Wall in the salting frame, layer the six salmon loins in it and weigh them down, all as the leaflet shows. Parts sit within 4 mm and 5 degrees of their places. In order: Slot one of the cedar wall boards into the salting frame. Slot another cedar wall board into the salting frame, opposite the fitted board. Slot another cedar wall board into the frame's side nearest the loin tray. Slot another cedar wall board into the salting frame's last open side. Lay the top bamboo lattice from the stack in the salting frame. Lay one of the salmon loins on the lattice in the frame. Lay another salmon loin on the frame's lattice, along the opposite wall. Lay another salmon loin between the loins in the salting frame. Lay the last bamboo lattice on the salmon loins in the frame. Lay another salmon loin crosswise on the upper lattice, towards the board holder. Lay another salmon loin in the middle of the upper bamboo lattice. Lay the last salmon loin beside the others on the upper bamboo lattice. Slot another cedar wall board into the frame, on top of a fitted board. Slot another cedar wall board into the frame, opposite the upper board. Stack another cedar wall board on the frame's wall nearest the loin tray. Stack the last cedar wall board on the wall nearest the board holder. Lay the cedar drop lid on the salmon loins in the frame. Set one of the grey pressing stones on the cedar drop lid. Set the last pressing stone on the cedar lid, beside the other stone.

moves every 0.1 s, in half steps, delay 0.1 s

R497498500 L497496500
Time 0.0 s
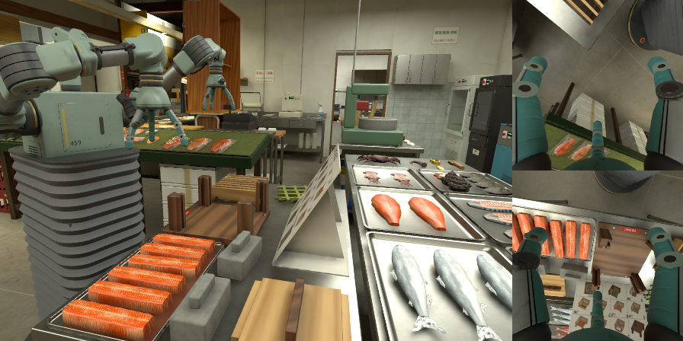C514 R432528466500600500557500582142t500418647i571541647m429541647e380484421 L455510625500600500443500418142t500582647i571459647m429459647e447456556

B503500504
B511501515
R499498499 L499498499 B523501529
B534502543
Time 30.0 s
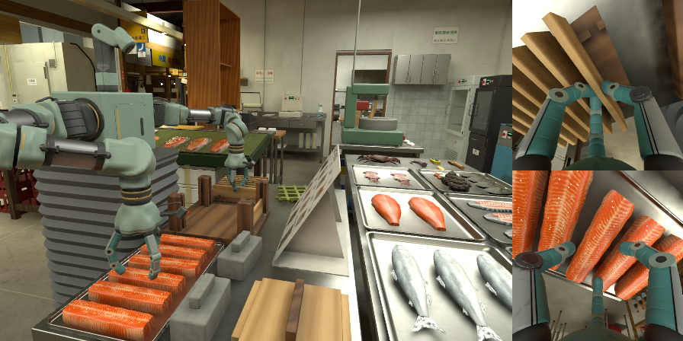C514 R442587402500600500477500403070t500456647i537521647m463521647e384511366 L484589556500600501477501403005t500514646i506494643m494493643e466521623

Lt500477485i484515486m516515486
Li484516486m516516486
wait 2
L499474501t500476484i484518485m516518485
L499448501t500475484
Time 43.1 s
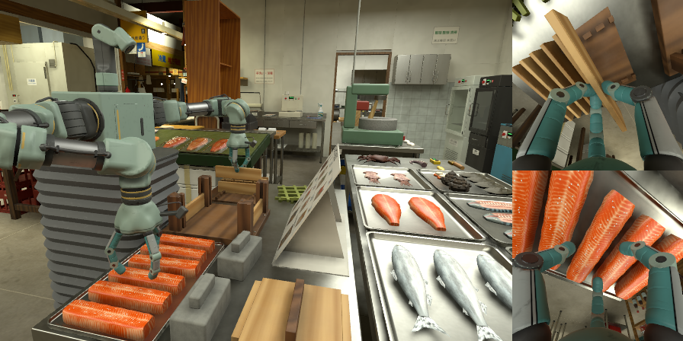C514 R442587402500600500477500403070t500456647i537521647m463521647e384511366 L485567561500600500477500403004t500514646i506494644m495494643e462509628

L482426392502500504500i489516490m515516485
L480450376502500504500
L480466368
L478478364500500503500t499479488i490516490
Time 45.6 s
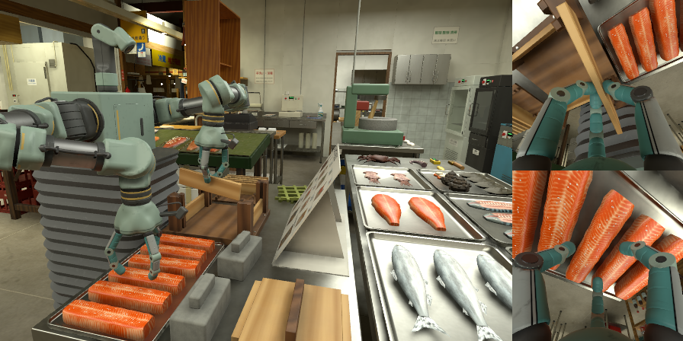C514 R442587402500600500477500403070t500456647i537521647m463521647e384511366 L470553465492600502477500403004t500516647i508496645m496495642e483498534

L495504512487476496500
L496510510490480496500
L495518506493488499500
L497522503
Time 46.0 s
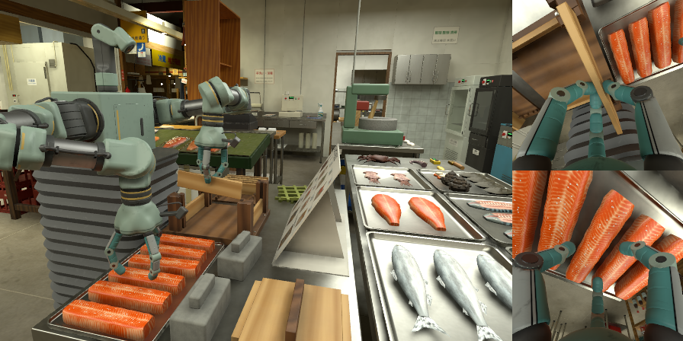C514 R442587402500600500477500403070t500456647i537521647m463521647e384511366 L470554466494600495488494401004t500516647i508496645m496495642e485501538

L501522501
L508518500500500497500m507517490
L508514500500500494500
L501514501498500493500
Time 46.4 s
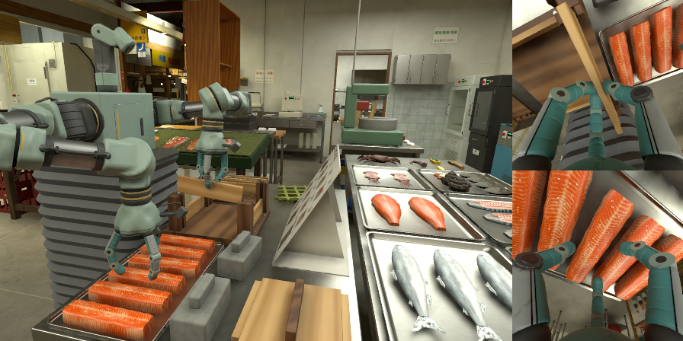C514 R442587402500600500477500403070t500456647i537521647m463521647e384511366 L471558466494600493491493401004t500516647i508496645m496495642e486504539

L497514503497500492500
L497518503497500492500
L494526503498500490500
L492538503498500490500
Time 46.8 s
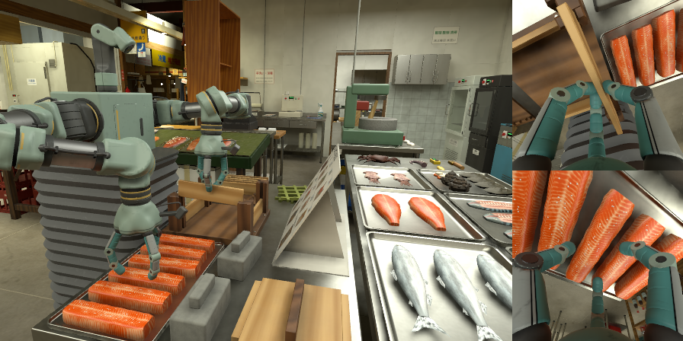C514 R442587402500600500477500403070t500456647i537521647m463521647e384511366 L471561466498600492490492401004t500516647i508496645m496495642e486506539

L494558503e503548497
L494578503
L496592504
L496596504
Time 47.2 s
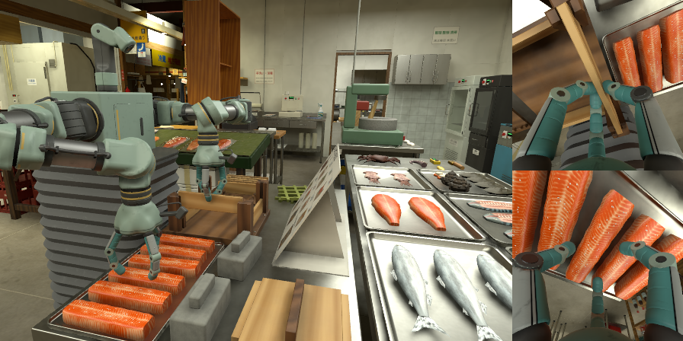C514 R442587402500600500477500403070t500456647i537521647m463521647e384511366 L470570466502600492490492401004t500516647i508496645m496495642e487512539

L497580503
L497558503t500483491i495506496m507510493
L497530503t500494497i499503499m502505498
L497512503t500501500i501500500m499500500
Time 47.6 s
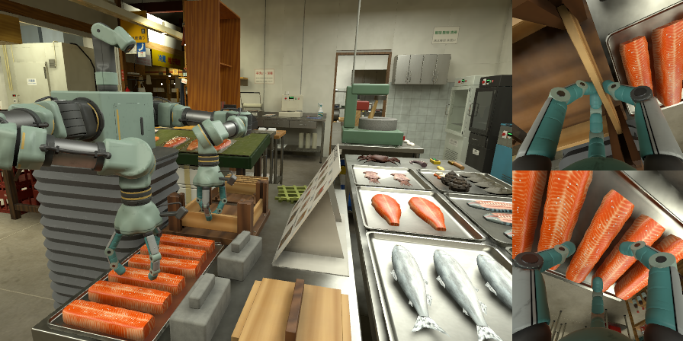C514 R442587402500600500477500403070t500456647i537521647m463521647e384511366 L470584466502600492490492401005t500516647i508496645m496495642e486521539

Lt500502500i502499500m498499500
Lt500503500i503499500m497499500
Lt500504500i504498500m496498500
Li507496501m491497503
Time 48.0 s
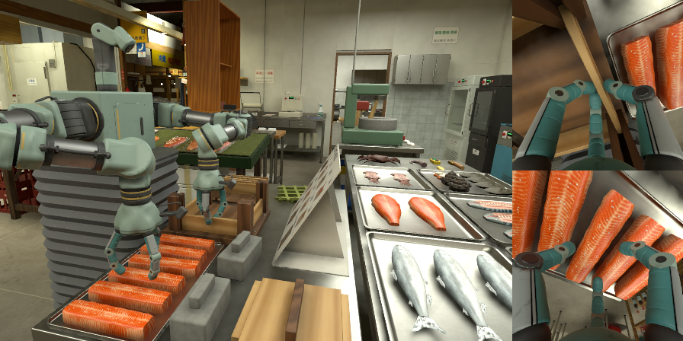C514 R442587402500600500477500403070t500456647i537521647m463521647e384511366 L470586466502600492490492401010t500519647i510495645m495493642e486523539

Lm491497503
Lt500499500i504497501m492498503
Lm495499502
hold
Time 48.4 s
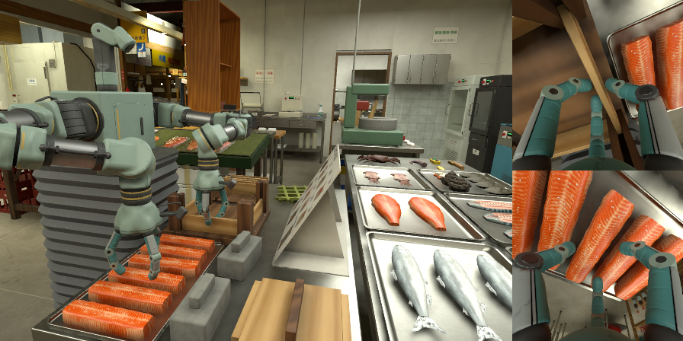C514 R442587402500600500477500403070t500456647i537521647m463521647e384511366 L470586466502600492490492401022t500521647i517491646m486490645e486523539

Lm498500501
Li501499500
hold
hold
L497478503
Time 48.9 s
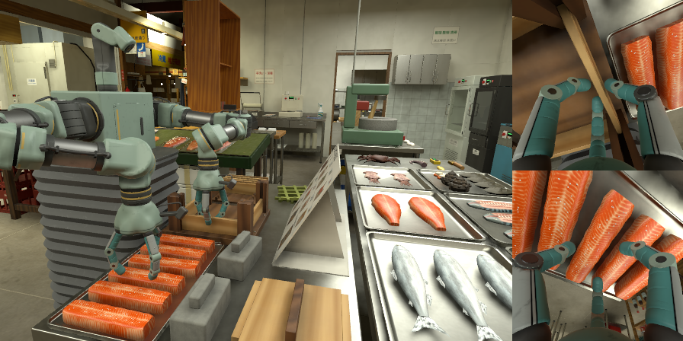C514 R442587402500600500477500403070t500456647i537521647m463521647e384511366 L470586466502600492490492401024t500520647i518490646m483490647e486523539

L499456507
L504440531500502500500
L508440562
L514456597503504500500
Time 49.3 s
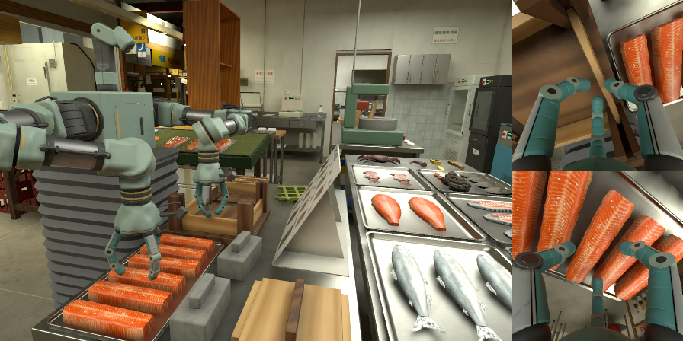C514 R442587402500600500477500403070t500456647i537521647m463521647e384511366 L470580468502600492490492401024t500520647i518490646m483490647e487519540

L518470622504504501500
L520484638504506501500
L521492643504506501500e503496636
L521498643504506501500
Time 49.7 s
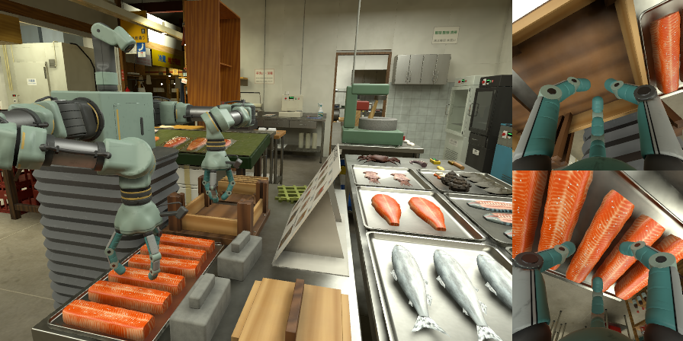C514 R442587402500600500477500403070t500456647i537521647m463521647e384511366 L474575488502600493487493401024t500520647i518490646m483490647e489514557

L521500643504504501500
L521500643504504501500
L521500643504504501500
L521502643504506501500
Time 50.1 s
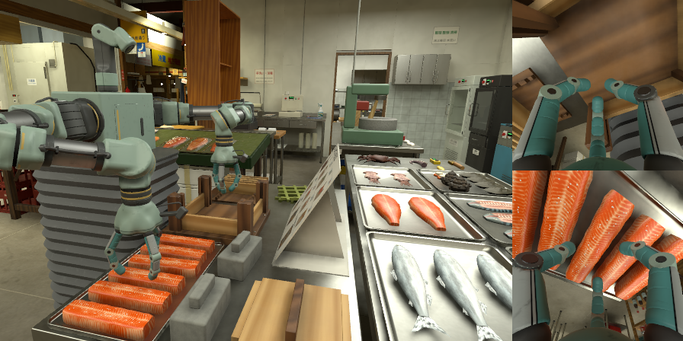C514 R442587402500600500477500403070t500456647i537521647m463521647e383511366 L477575511501600495484495401024t500520647i518490646m483490647e488513581

L521500643
L521502643503506500500
L521502643503506500500t500501500m499499500
L521502643504506501500
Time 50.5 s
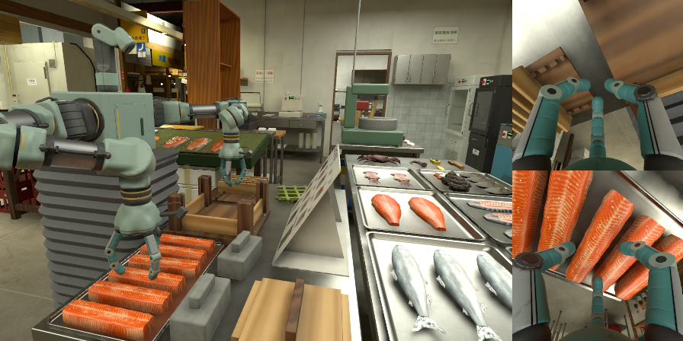C514 R442587402500600500477500403070t500456647i537521647m463521647e383511366 L481576535501600496481497402024t500520647i518490646m483490647e479512604

L520504641504504501500
L520508641504504501500
L519514634504504501500
L515524608504504501500
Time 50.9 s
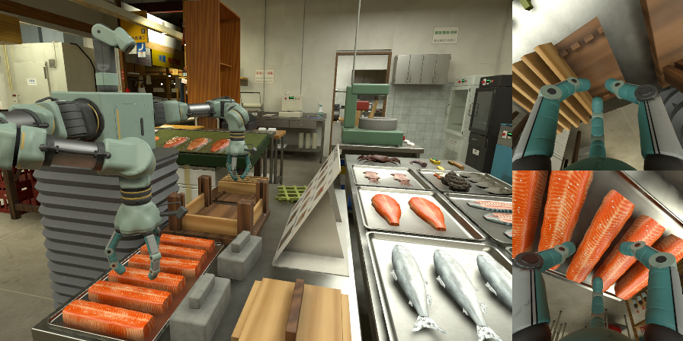C514 R442587402500600500477500403070t500456647i537521647m463521647e383511366 L485577558500600498478498402025t500521647i518490646m482489647e466511624

L509528576503504500500
L505522542
hold
hold
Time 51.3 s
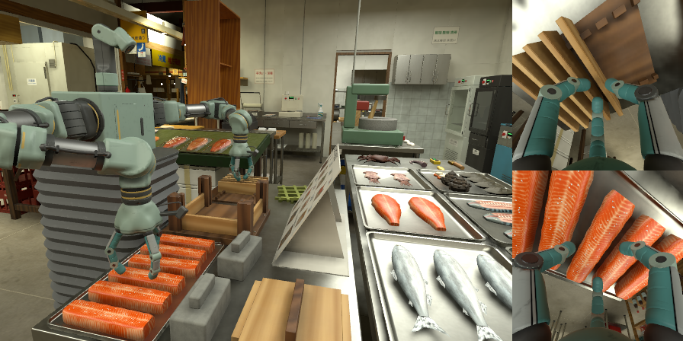C514 R442587402500600500477500403070t500456647i537521647m463521647e384511366 L487581571500600499476499403025t500521647i518490646m482489647e456513633

hold
hold
L499514499503500500500
L497528497
L497540497
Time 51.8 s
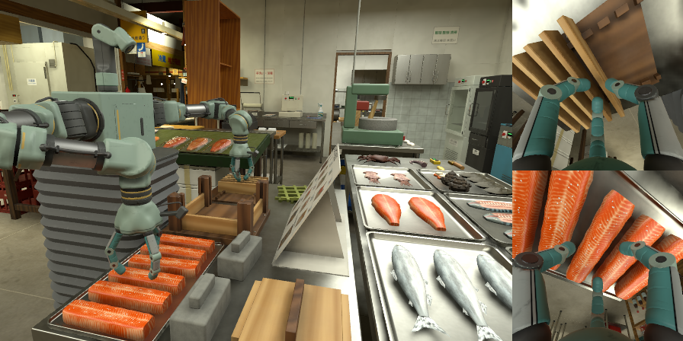C514 R442587402500600500477500403070t500456647i537521647m463521647e384511366 L487582571500600500476500403025t500521647i518490646m482489647e456513633

L499540499
L500528500
hold
hold
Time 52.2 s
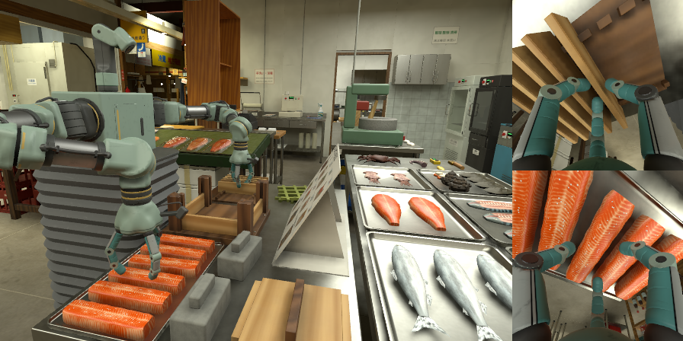C514 R442587402500600500477500403070t500456647i537521647m463521647e384511366 L487589571500600501476501403025t500521647i518490646m482489647e457516632

L497498500t500495500i497501501m504502500
Lt500494500i496502501m504503500
Lt500494500i496502500m504503500
L497498500t500495500i495503500m505503500
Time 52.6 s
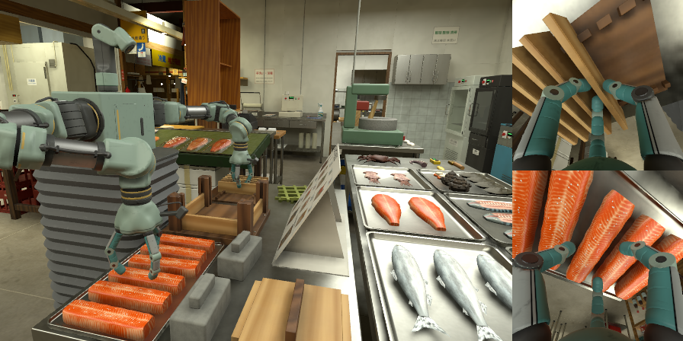C514 R442587402500600500477500403070t500456647i537521647m463521647e384511366 L487589571500600501476501403018t500516647i515491647m485491647e457516632

Lt500494498i493504497m506504497
Lt500485492i482511489m518510489
Lt500477486i474516480m525516480
Lt500480488i483513487m517513487
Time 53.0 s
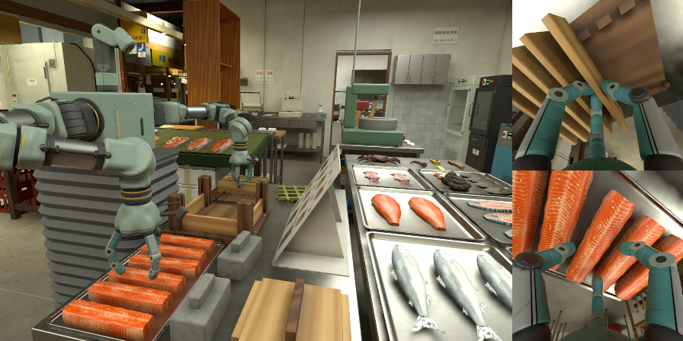C514 R442587402500600500477500403070t500456647i537521647m463521647e384511366 L487589571500600501476501403006t500514647i507493644m493493644e457516632

Lt500483490i489512491m510512491
Li487511489m513511490
hold
hold
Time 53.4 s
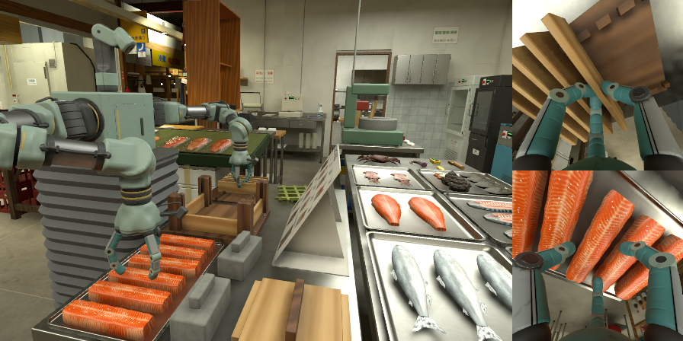C514 R442587402500600500477500403070t500456647i537521647m463521647e384511366 L487589570500600501476501403005t500514646i506493643m494493643e457516632

L499476501i486512489m514511489
L499454501
L499418499t500482489i485512488m515512488
L497396494
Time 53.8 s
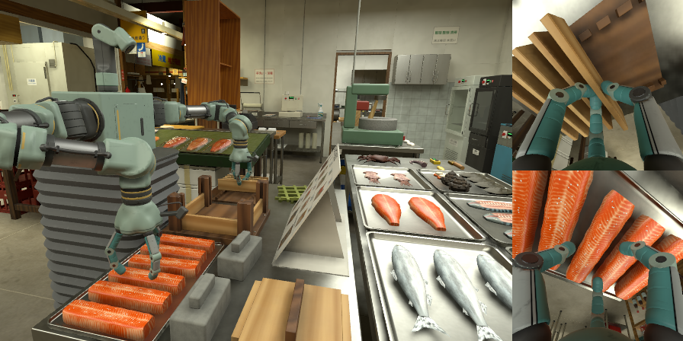C514 R442587402500600500477500403070t500456647i537521647m463521647e384511366 L487585571500600501477501403005t500514646i506493643m494493643e457515633

L496388472501500501500
L495396444502500504500t500481489i484513487m516512487
L493414413t500480488i483513486m517513486
L494430391500500506500t500479488i483514485e578456412
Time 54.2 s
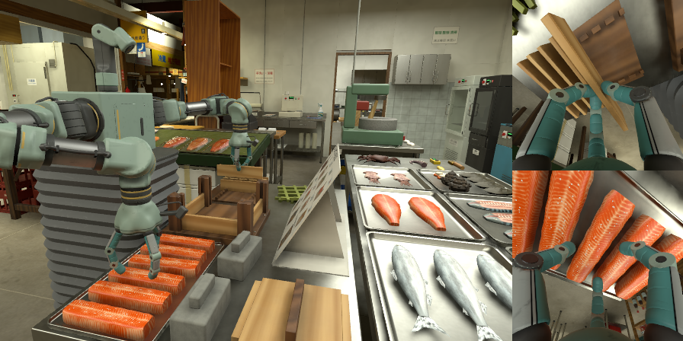C514 R442587402500600500477500403070t500456647i537521647m463521647e384511366 L487568565499600501476501403004t500514646i505493643m494493643e459508631

L492442379500500506500e582460399
L490448374500500506500e579460390
L489450373500500506500
L487450375500500506500
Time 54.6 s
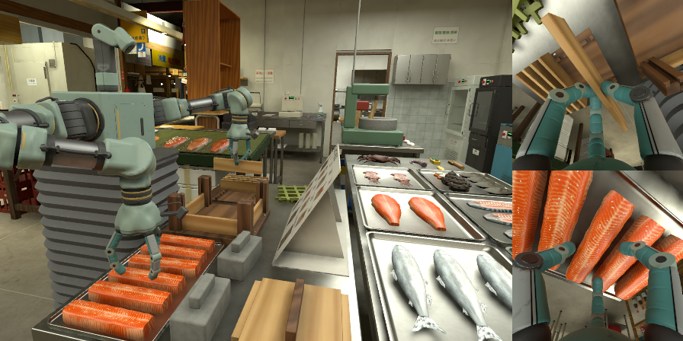C514 R442587402500600500477500403070t500456647i537521647m463521647e384511366 L485558545496600502476501403004t500514646i505493643m494493643e471501615

L489456376500500506500
L491464383500500506500
L493486407
L493504437
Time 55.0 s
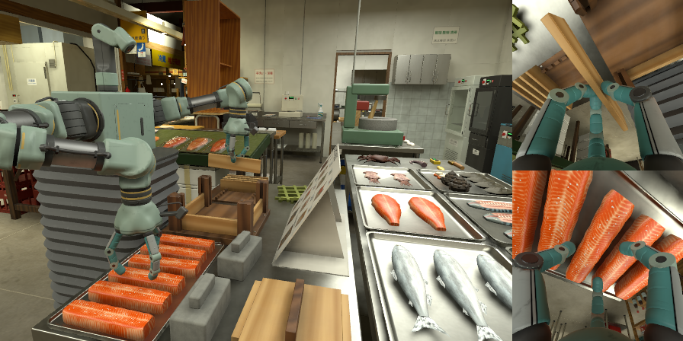C514 R442587402500600500477500403070t500456647i537521647m463521647e384511366 L484552525493600503476501403004t500514646i505493643m494493643e481496596

L496512469499500501500
L497508489
hold
hold
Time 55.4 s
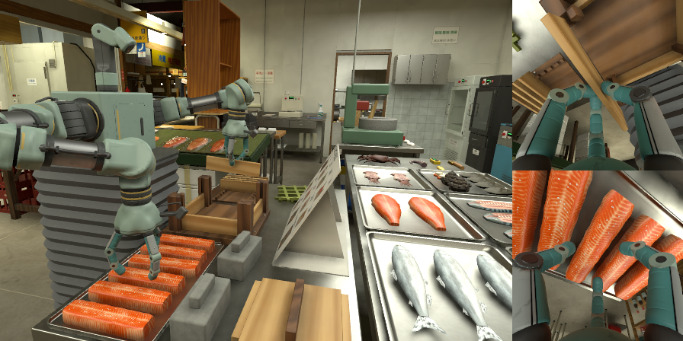C514 R442587402500600500477500403070t500456647i537521647m463521647e383511366 L483553519492600502476500403004t500514646i505493643m494493643e484496588

L499498501
hold
L500502503496500502500
L499508504492500503500
L499516504490500505500
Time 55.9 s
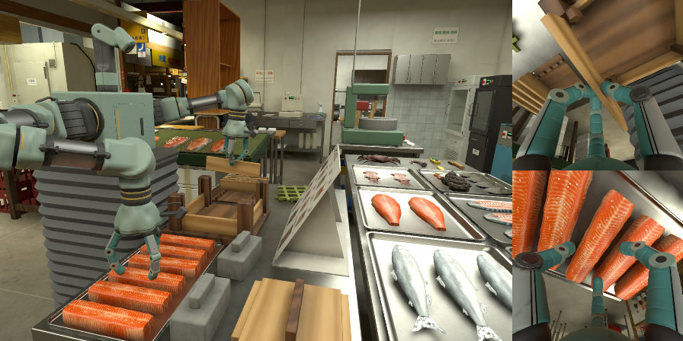C514 R442587402500600500477500403070t500456647i537521647m463521647e383511366 L484553518491600501476499403004t500514646i505493643m494493643e484497588

L497522503
L501524501
L506522500
L508518500500500497500
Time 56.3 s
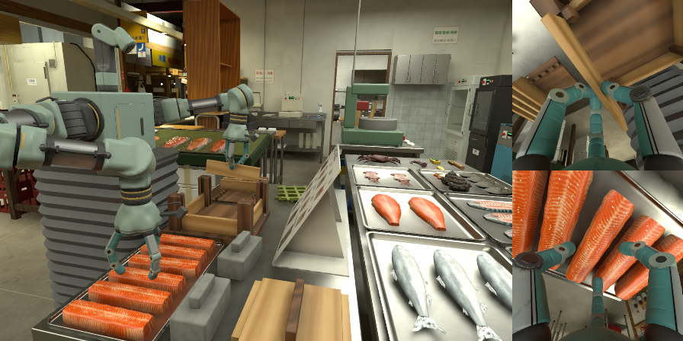C514 R442587402500600500477500403070t500456647i537521647m463521647e383511366 L484557518490599498476495403004t500514646i505493643m494493643e484501590

L506516500498500493500
L499514501497500492500
L499514501497500492500
L497520503497500492500m518514485
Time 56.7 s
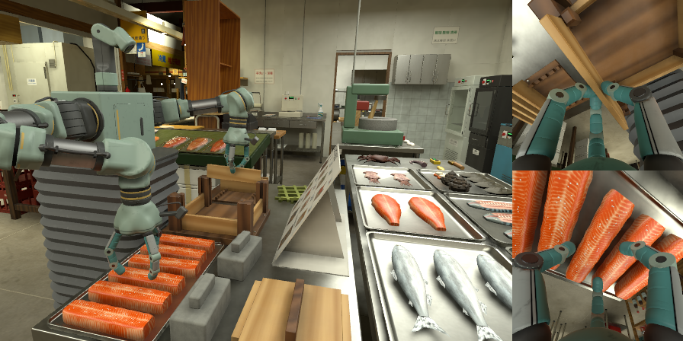C514 R442587402500600500477500403070t500456647i537521647m463521647e383511366 L484560518493600497476495403004t500514646i505493643m494493643e484502590

L494532503498500490500t500479487i483514485
L492548503498500490500
L494568503
L496586502i482514485m518514485
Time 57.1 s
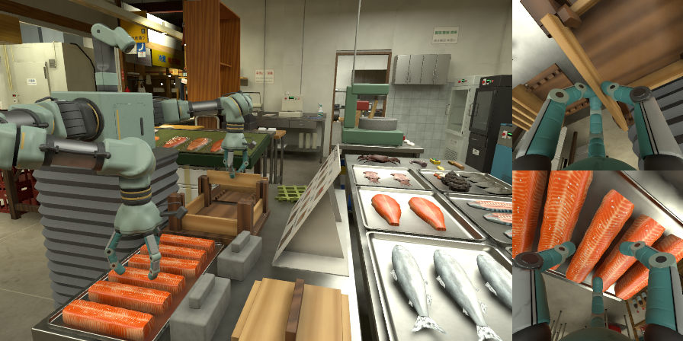C514 R442587402500600500477500403070t500456647i537521647m463521647e384511366 L484566518498600496476496403004t500513646i505493643m495493643e485505591

L497598503t500478487i481515484
L497590503m519514484
L497570503
L497544503t500488494i490508493m510508493
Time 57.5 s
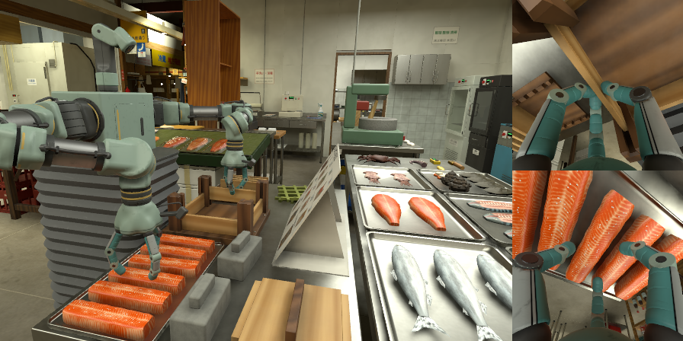C514 R442587402500600500477500403070t500456647i537521647m463521647e383511366 L484582518498600496476496403004t500513646i505493643m495493643e485515591

Lt500501500i499500500m501500500
Lt500502500i501499500m499499500
Lt500502500i502499500m498499500
Lt500503499i503499499m497498499
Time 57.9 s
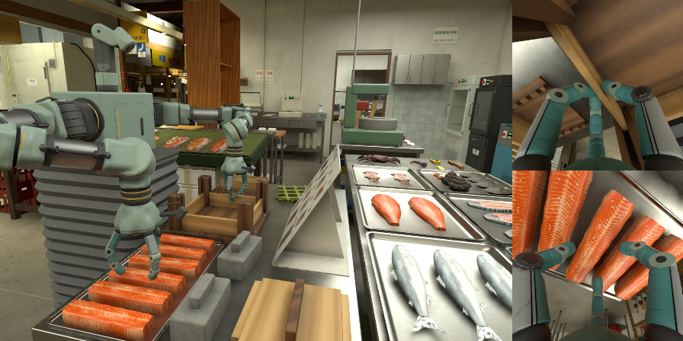C514 R442587402500600500477500403070t500456647i537521647m463521647e383511366 L483586519498600496476496403009t500516646i507492644m493492644e485518591

Li502499500m498499500
Li502499500m498499500
Li502499501m498500501
Lt500501501i505499502m495499502
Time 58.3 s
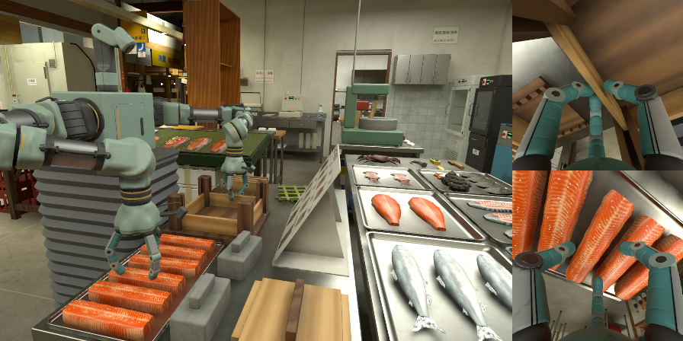C514 R442587402500600500477500403070t500456647i537521647m463521647e383511366 L484586519498600496476496403013t500519646i509491643m491491643e485518591

Li506499503m494499503
Lt500501501i506499502m494499502
Lt500501500i505499501
Li503500501m497500501
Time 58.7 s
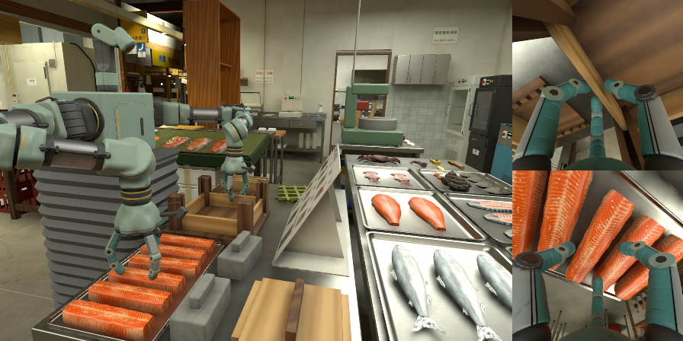C514 R442587402500600500477500403070t500456647i537521647m463521647e383511366 L484586519498600496476496403021t500520647i515490646m485490646e485518591

hold
L499494501i502500501m498499501
L499478501t500501500
L502460504500498500500t500505500i504498500m496498500
L514448521500496500500i504497500m495498500
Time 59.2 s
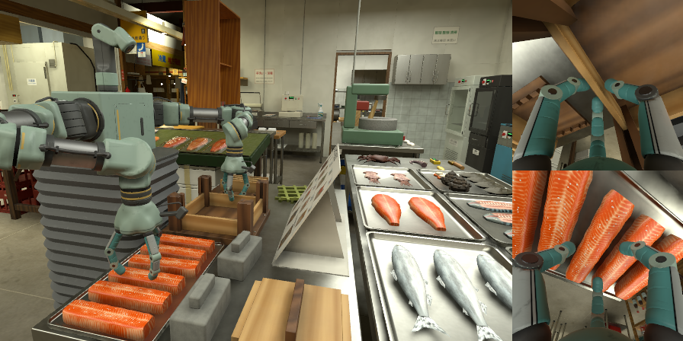C514 R442587402500600500477500403070t500456647i537521647m463521647e383511366 L484585519498600496476496403025t500520646i518490647m482490647e485518591

L532448540500492500500i503498500m497498500
L555464567501490499500t500506500i506496500m494496500
L573486586503490500500t500504500i504498500m496498500
L586504598503488500500t500509500i508495500m492495500
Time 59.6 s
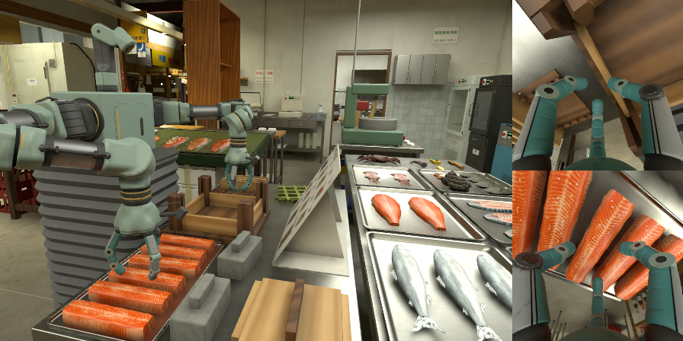C514 R442587402500600500477500403070t500456647i537521647m463521647e383511366 L488577523499600496479496402035t500526646i522487647m478487647e483513596

L592514601503490500500t500503500i503498500m497498500
L596516596501490499500t500510500i509495500m491495500
L600518592501490499500t500503500i503498500m497498500
L603518586501488499500t500511500i510495500m490495500
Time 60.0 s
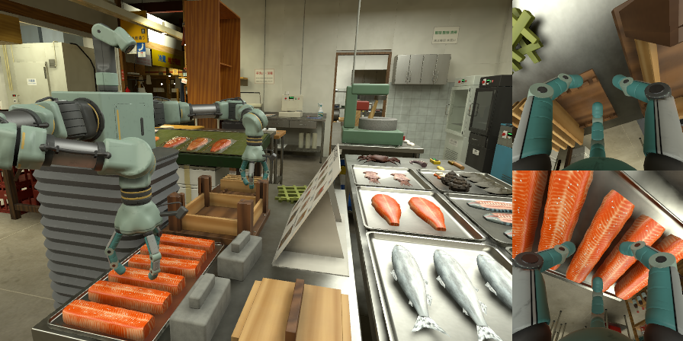C514 R442587402500600500477500403070t500456647i537521647m463521647e383511366 L503579539498600497485497401051t500534646i529483647m471483647e479512606

L607518582501488499500t500503500i503498500m497498500
L611516577503490497500t500510500i509495500m491495500
L612516573503490497500t500503500i503498500m497498500
L613516569503490497500t500510500i510494500m490494500
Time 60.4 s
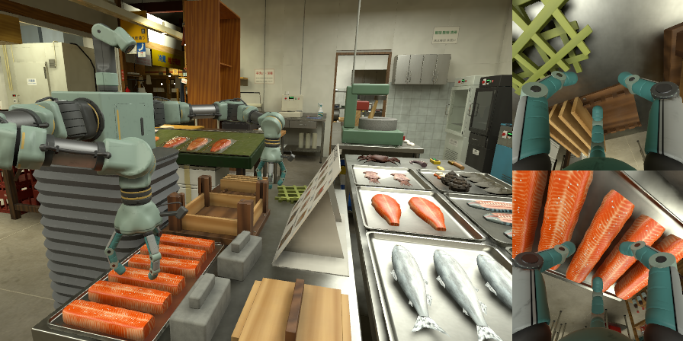C514 R442587402500600500477500403070t500456647i537521647m463521647e383511366 L521582553499600498492498400067t500542646i536479647m464479647e477513608

L613516566504490498500t500503500i503498500m497498500
L610516560503490497500t500510500i509495500m491495500
L603514556503490497500
L587514547
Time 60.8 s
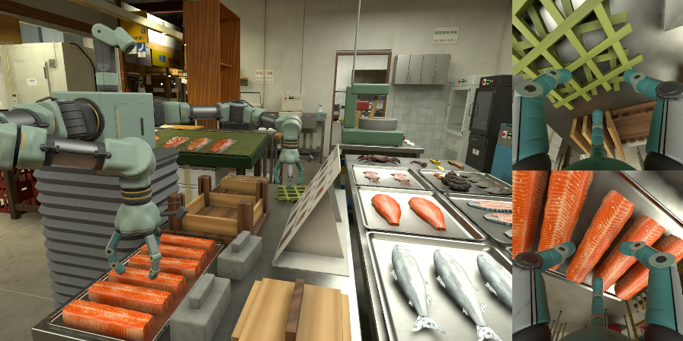C514 R442587402500600500477500403070t500456647i537521647m463521647e383511366 L540585564499600499497499400083t500550647i543475647m457475647e481515601

L568514538501494499500
L544512524501496499500t500501500
hold
hold
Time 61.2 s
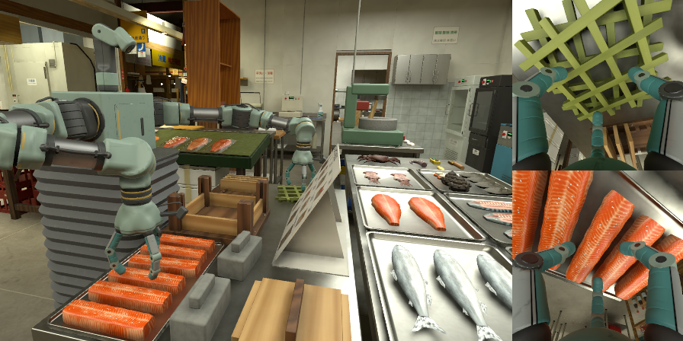C514 R442587402500600500477500403070t500456647i537521647m463521647e383511366 L554588571499600500501500400095t500556647i548472647m452472647e486518588

hold
hold
hold
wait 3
L494498500
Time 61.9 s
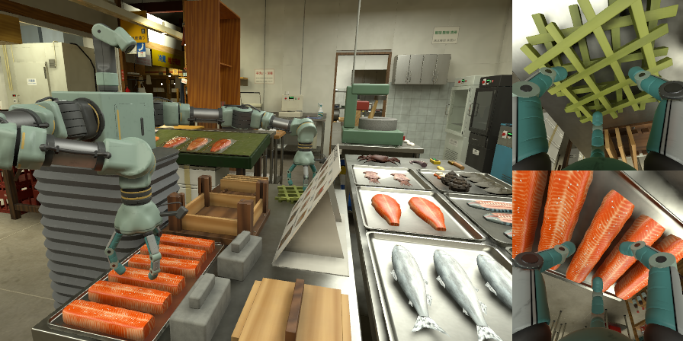C514 R442587402500600500477500403070t500456647i537521647m463521647e383511366 L555589571500600500502500400095t500556647i548472647m452472647e486519586

hold
hold
hold
L494512503
L494526503499500499500
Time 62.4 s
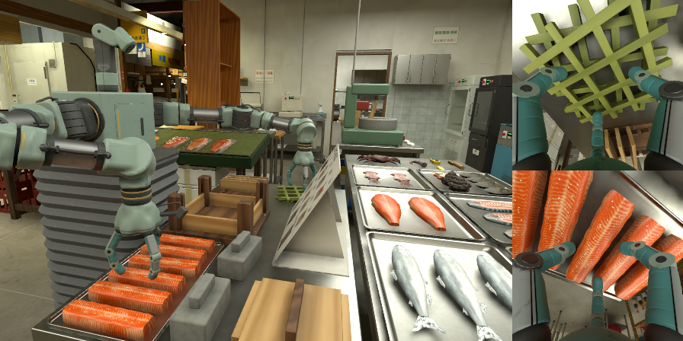C514 R442587402500600500477500403070t500456647i537521647m463521647e383511366 L555589571500600500502500400095t500556647i548472647m452472647e486519587

L496540504
L496540502t500496500i497502500m503502500
L497528500t500488500i491505500m510506500
L496512499i491505500
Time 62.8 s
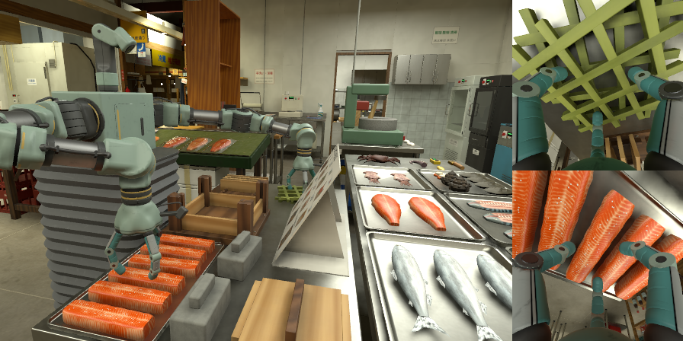C514 R442587402500600500477500403070t500456647i537521647m463521647e383511366 L554595571500600500502500400092t500554647i547473647m453473647e486522586

Lt500501500i499500500m501500500
Lt500500499i498502500m504503500
Lt500496499i494505499m507506499
Lt500489499i488508498m512508498
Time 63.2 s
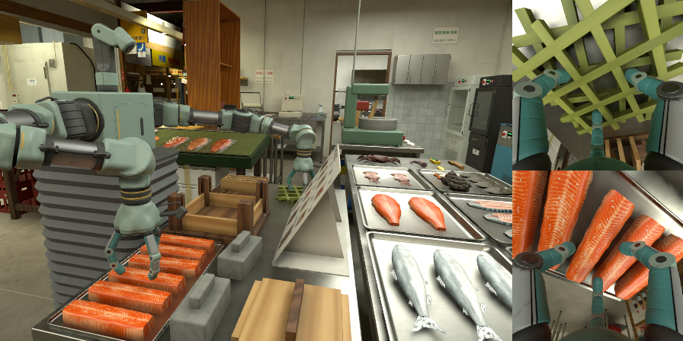C514 R442587402500600500477500403070t500456647i537521647m463521647e383511366 L554595571500600500502500400085t500551647i543474647m457474647e486523586

L496502499t500489499i488508498m513508498
Lt500488499
Lt500487499i492508499m507508499
Lt500488499
L496490499t500489499i492509499m506509499
L494468500
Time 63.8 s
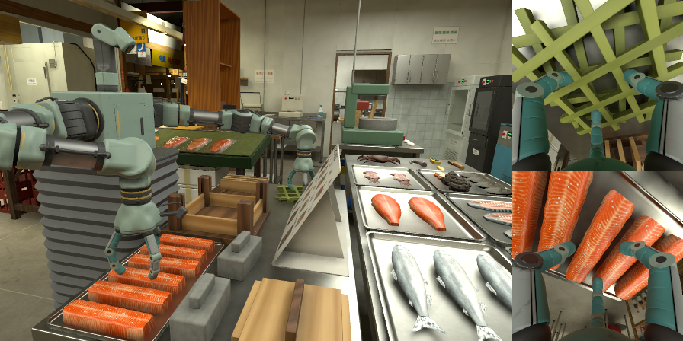C514 R442587402500600500477500403070t500456647i537521647m463521647e383511366 L554596571500600500502500400076t500549646i538476646m463476646e486523586

L491434498500502500500
L486396495500504500500i494509499
L471374484500506500500
L449370473500508500500
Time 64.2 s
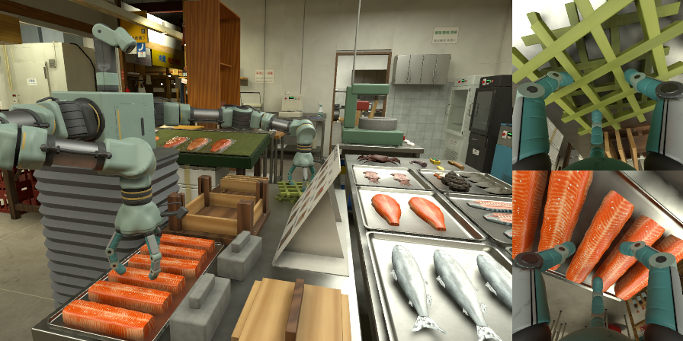C514 R442587402500600500477500403070t500456647i537521647m463521647e383511366 L554588571500600500501500400076t500550647i538476646m462477646e486518589

L429386459500510500500i494510498m506509499
L408408446500510500500
L394432435500508500500
L385452427499508501500
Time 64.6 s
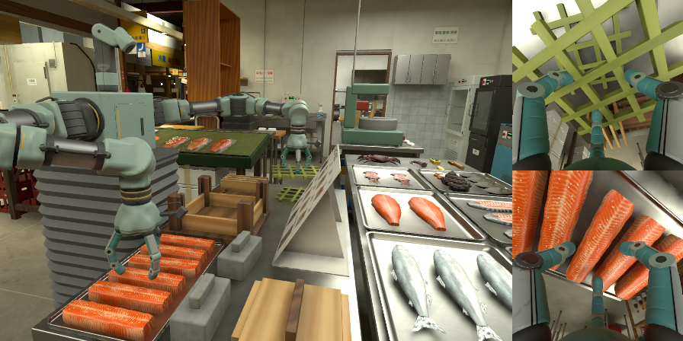C514 R442587402500600500477500403070t500456647i537521647m463521647e383511366 L544569565501600500496500400076t500550647i538477646m463477646e482505599

L383466420499508501500i495509499m504509499e486488525
L384472413500508503500e495496509
L388474406500506503500e505496488
L392476401500506503500
